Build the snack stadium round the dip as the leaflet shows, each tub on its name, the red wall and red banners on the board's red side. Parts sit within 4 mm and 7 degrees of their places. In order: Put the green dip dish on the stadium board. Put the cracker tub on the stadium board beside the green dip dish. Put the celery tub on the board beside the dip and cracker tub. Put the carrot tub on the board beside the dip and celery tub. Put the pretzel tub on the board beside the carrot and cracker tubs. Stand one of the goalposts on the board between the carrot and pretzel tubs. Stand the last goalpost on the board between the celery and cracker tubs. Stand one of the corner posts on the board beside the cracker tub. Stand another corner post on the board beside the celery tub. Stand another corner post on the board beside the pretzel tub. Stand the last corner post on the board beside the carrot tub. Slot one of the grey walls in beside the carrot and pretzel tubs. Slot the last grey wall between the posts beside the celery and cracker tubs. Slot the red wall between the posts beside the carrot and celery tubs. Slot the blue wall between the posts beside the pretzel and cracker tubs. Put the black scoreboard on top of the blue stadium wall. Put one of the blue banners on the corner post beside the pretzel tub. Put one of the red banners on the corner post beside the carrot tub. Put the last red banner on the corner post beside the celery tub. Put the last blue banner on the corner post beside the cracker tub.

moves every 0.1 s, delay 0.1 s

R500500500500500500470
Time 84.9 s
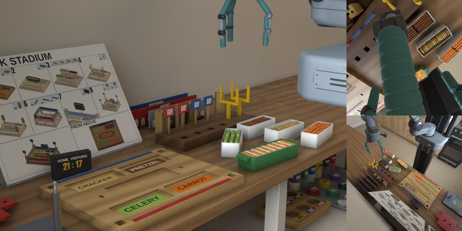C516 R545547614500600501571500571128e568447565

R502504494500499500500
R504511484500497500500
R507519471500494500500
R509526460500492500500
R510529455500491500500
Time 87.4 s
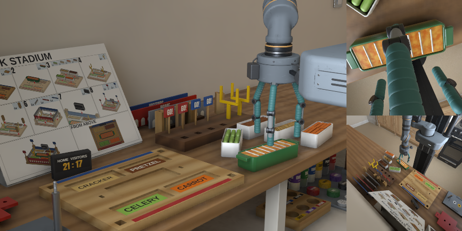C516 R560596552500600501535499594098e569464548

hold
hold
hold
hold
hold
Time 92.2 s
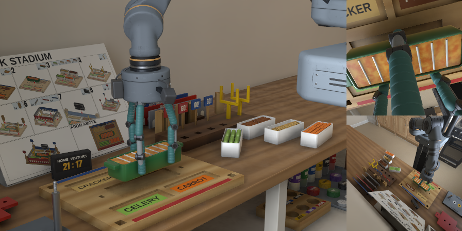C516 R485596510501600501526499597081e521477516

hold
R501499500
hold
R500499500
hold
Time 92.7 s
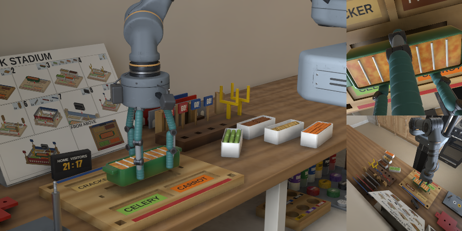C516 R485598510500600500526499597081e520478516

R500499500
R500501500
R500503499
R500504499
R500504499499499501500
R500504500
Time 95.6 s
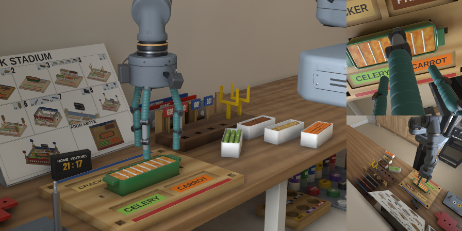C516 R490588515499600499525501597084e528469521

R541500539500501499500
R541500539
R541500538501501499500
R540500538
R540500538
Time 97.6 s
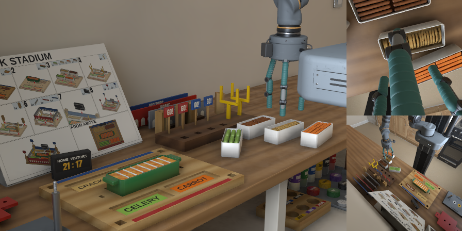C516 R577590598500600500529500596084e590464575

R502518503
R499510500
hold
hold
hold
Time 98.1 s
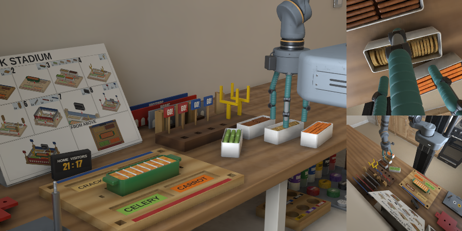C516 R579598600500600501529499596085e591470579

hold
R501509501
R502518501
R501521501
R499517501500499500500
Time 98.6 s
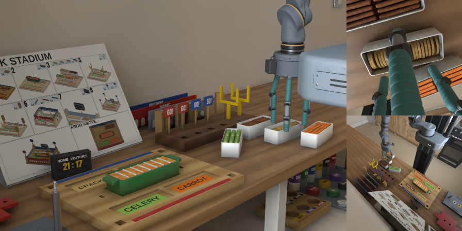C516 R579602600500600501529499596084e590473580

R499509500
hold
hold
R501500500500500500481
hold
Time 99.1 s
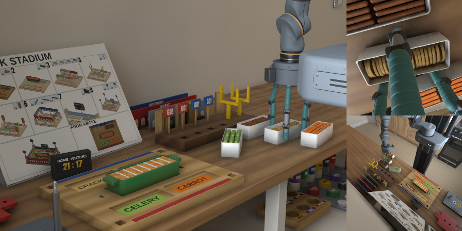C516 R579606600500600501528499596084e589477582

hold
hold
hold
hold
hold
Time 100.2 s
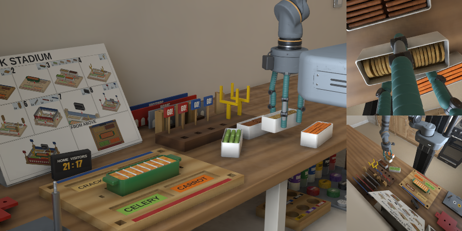C516 R575596597499600501529499596068e589470578

R458483470
R456491468
R456495468
R455498467e468500478
R455500467e470502477
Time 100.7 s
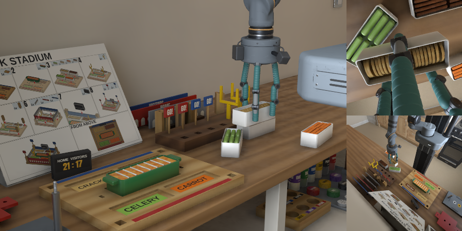C516 R552588581500600501529499596068e573461565

R456500467500499500500
R455500467
R455500467
R456500468
R456500468
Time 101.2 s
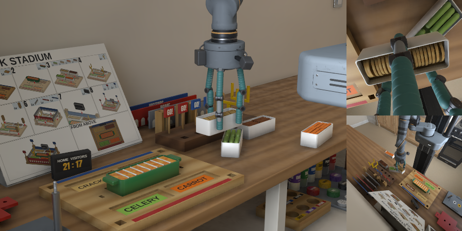C516 R527588562500600501528499596068e555463552

R455500467499499501500
R455500467
R456500468
R456499468
R456500468500499500500e473511478
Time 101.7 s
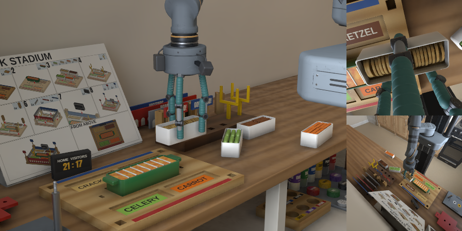C516 R503588544500600500527500596068e538466540

R455500468e473513478
R455500467e474515478
R455501467e474516478
R455503467e470515477
R455506468500499501500e470517477
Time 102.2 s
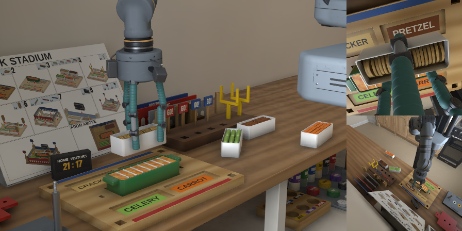C516 R479589526501600500527499596068e523474528

R456509468e471523477
R463514473
R472518479
R483518488
R492515496
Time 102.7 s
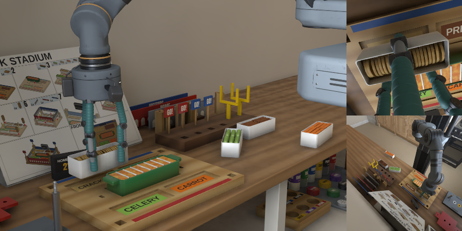C516 R458597511501600500526499597068e505489515

R498509501
hold
hold
hold
hold
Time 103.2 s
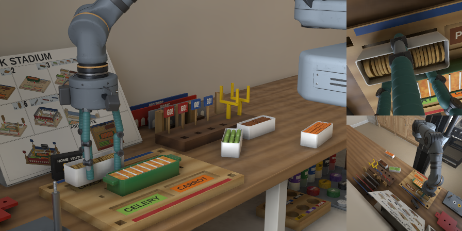C516 R458599511500600500526500597068e505491515

hold
R500500500
R500502500500500501500
R500504500
R501505501
R500506501500499500500
R500506500
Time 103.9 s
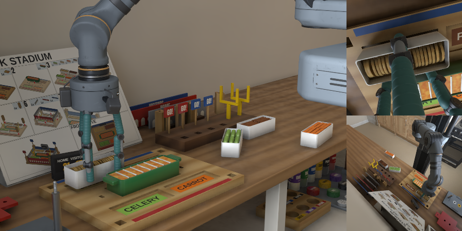C516 R458601511499600500526500597068e505491515

R500505499
R500503500
hold
hold
R500501500500500500517
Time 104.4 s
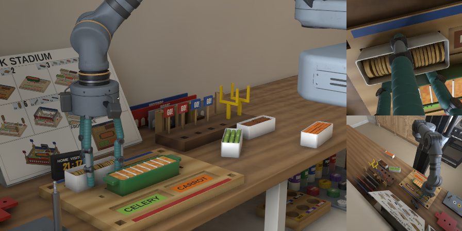C516 R458603511499600500525500597068e505493515

hold
hold
hold
hold
hold
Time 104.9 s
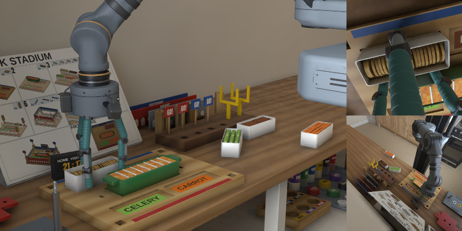C516 R458603511499600500525500597085e505493515

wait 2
R500489500
R501479501
R504476504500501500500
R510478508500502500500
R522483518500504500500
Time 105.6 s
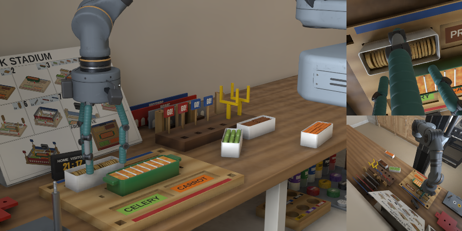C516 R459595512499600500526500597085e507487516

R533488529500506499500
R538493534500506499500
R539496534500506500500
R539499533500507499500
R539499534500507499500
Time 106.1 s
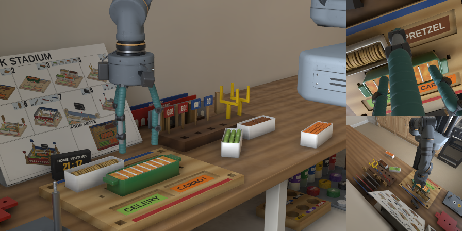C516 R480590530499600501538500593085e522474529

R539500535500506499500e527491524
R540501535500507499500
R540501534500507499500
R539500534500507499500
R538500534500506500500
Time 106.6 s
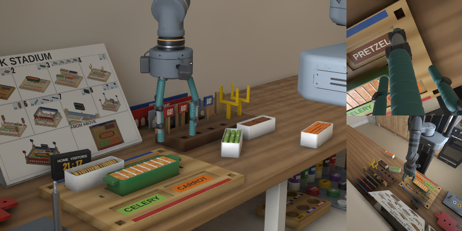C516 R501590549499600501549499587085e537469542

R539501534500506500500
R540501535500507499500
R539502535500507499500
R539504534500507499500
R538506533500506500500
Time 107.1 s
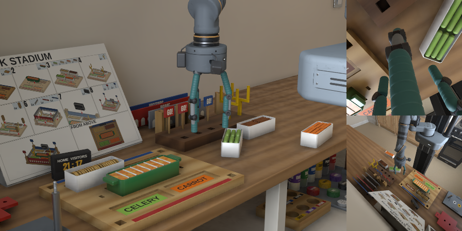C516 R523591568500600501560500580085e551467555

R533509529500505500500
R527511523500505499500e517510517
R516513514e508511511
R507512505501501500500e501511505
R501508501e499506501
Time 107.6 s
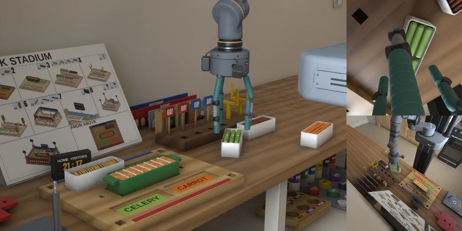C516 R535597579500600500565500576085e558471563

hold
hold
hold
R500510500
R501519500
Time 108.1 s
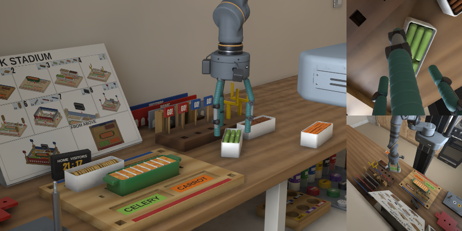C516 R535598579500600501565499576085e558472563

R501520500
R500516500
R500509500
R500503500500500500500
hold
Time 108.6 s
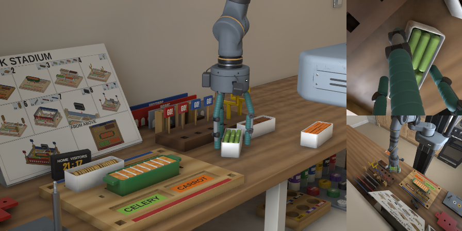C516 R535606579500600501565499576085e555479565

hold
R500500500500500500481
hold
hold
hold
hold
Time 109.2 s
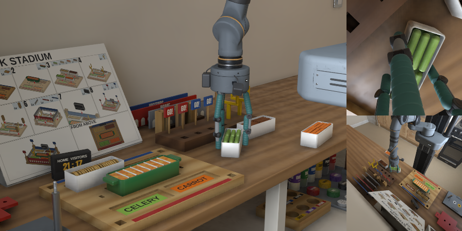C516 R535606579500600501565499576069e555479565

hold
hold
hold
R500489499
R498477497
R492468487500502500500
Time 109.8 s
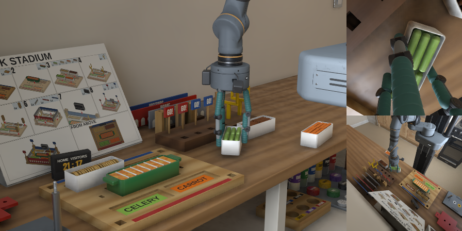C516 R535603579500600501565499576068e555477565

R486466475500505500500
R479473466500507500500
R475482460499508499500
R474489457499508499500
R474494455500508500500
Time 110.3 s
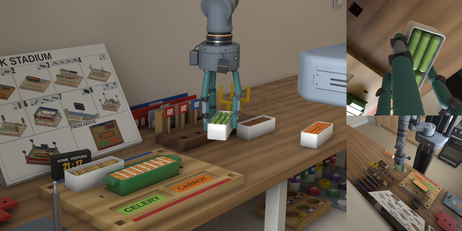C516 R524589560500600501574500567068e551464549

R474497455500508500500
R474498455499509500500
R473500455499509500500e484504472
R473500456500508500500
R474500455500508500500
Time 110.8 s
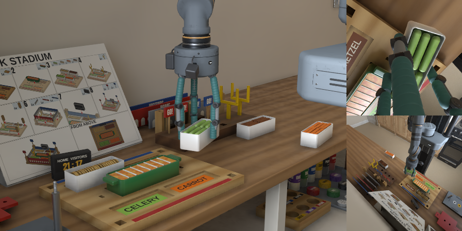C516 R511588537500600501583499555068e543464536

R473500455500509501500
R473500455499509501500
R473500455499508500500
R473501455500508500500
R474503456500508500500
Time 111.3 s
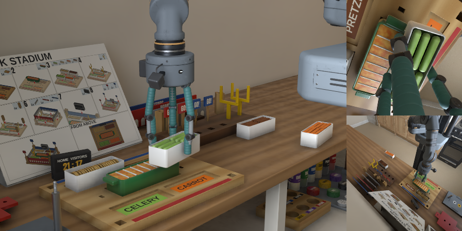C516 R496588513501600500591499541068e532468520

R474506456500508501500
R475509458500508501500
R479514464499507501500
R483518473499505501500
R490518485
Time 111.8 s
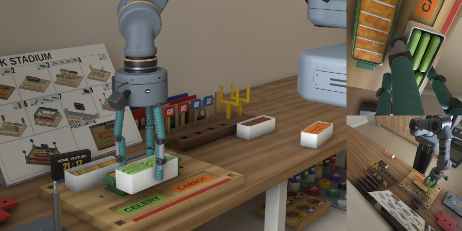C516 R482595489501600500596499527068e520478503

R496514494500501501500e498514496
R500507499
hold
hold
hold
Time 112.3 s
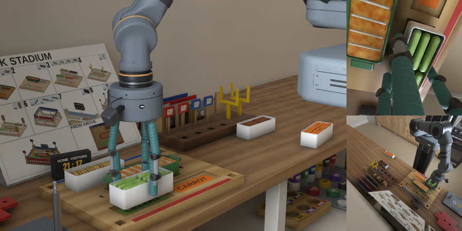C516 R481599488500600500597500526068e519482502

R500500500
R500502500
R500505500
R500506500
R500505500
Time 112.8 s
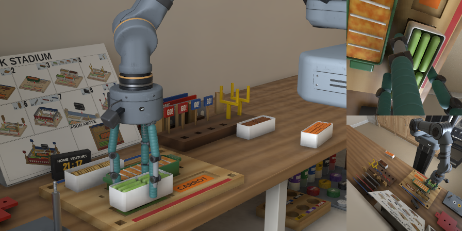C516 R481601488500600500597500526068e519483502

R500504500
R500504500
R500504500
hold
hold
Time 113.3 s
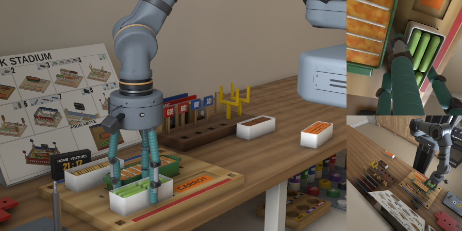C516 R481603488500600500597500526068e518485501

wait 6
R500500500500500500517
hold
hold
hold
hold
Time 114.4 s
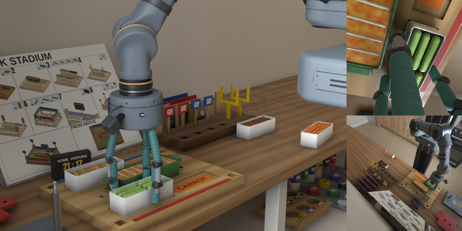C516 R481603488500600500597500526084e518485501

hold
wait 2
R500488500
R501475501
R507469506
R515472513500499500500
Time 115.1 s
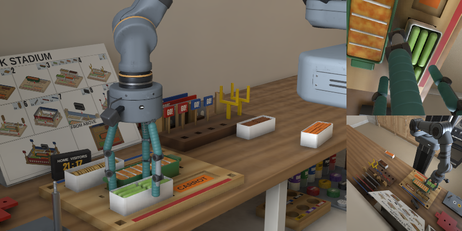C516 R481597488500600500597500526085e520481502

R526483524
R536494534500499499500
R540499538500498499500
R540500539
R540501538500499499500
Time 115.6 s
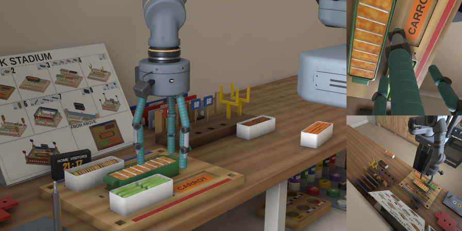C516 R499589504499600500596501529085e534468514

R541501538500498499500
R541500538500498499500
R540500538500498499500
R541500538
R541500539500499499500e527495526
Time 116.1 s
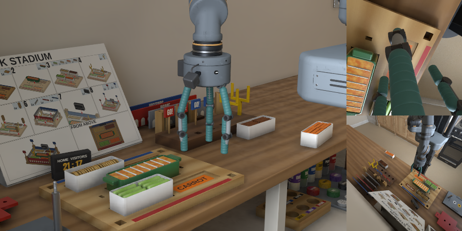C516 R519590523499600500595501532085e545463525

R540500538500498499500e528496526
R541500538e524496527
R540501538501499500500
R540501538500498500500
R541500538500498499500
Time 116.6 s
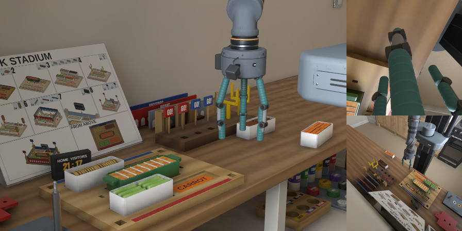C516 R541590544499600500594501534085e559460540

R540500538
R540501538501498499500
R540501539500498500500e534499529
R541500538500498500500e538501526
R540500538
